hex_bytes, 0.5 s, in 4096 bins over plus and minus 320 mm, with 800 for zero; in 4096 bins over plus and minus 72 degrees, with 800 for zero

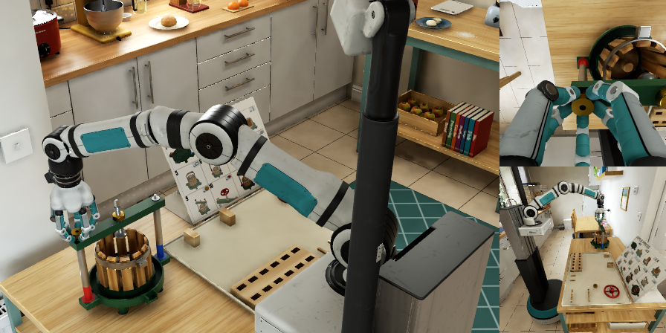R -429 985 1304, 0 100 0, 98 0 -18, 23, tips 0 -20 146, 19 -6 146, 11 16 147, -11 16 147, -19 -7 147. Base. Camera 1251, 0 52 85, 100 0 0

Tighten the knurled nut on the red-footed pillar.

8008018057FC7FE73AD6B8007C581884E7F182184284982D7CD84182779E7E382D800800800
